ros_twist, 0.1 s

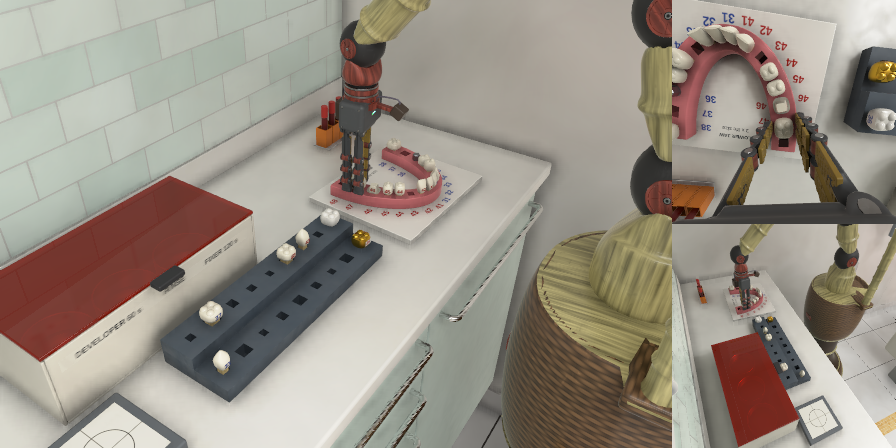R 591 -92 63, 0 0 -100, -12 99 0, 38. Camera 30 828 710, 45 -68 -58, -83 -56 0

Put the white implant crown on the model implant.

twist: {linear: {x: 0.001, y: 0.001, z: 0.103}, angular: {x: 0.00, y: 0.00, z: 0.00}}
gripper: {position: 0.038}
